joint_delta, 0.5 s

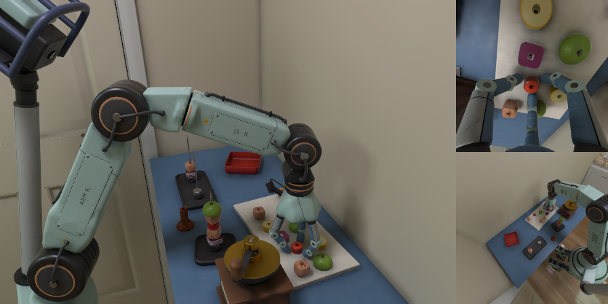R joints 29 11 90 7 67 -7, 439 -218 28, 1 0 -100, 91 -40 1, 36, tips 0 -26 147, 22 13 147, -22 13 147. Torso joints 84. Base. Camera -15 -738 605, 43 79 -44, 86 -51 -5

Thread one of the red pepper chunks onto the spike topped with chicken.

R500502497499504504472t500512500i491495500m508495500
